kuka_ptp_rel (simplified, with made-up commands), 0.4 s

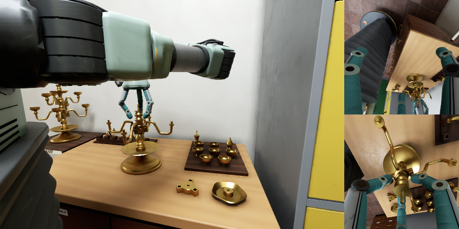R joints 90 80 -73 127 -127 131 -91, 338 -393 1097, -1 0 -100, 3 -100 0, 44, tips 0 -30 147, 26 15 147, -26 15 147. L joints 89 30 -64 106 -116 125 40, 429 73 1153, -14 -28 -95, 99 4 -15, 142, tips 0 82 147, 71 -41 147, -71 -41 147. Torso joints 430. Base. Camera -235 -218 1198, 86 -47 -18, -48 -87 -2

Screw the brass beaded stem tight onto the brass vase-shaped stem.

R: PTP_REL {A1 2.78, A2 0.39, A3 -3.12, A4 0.25, A5 0.88, A6 -1.52, A7 -42.83}
R: GRIP(31.8)
R: SET_thumb({thumb_x 0.0, thumb_y 5.5, thumb_z 0.6})
R: SET_index({index_x -4.0, index_y -2.9, index_z 0.0})
R: SET_middle({middle_x 4.1, middle_y -2.7, middle_z 0.2})
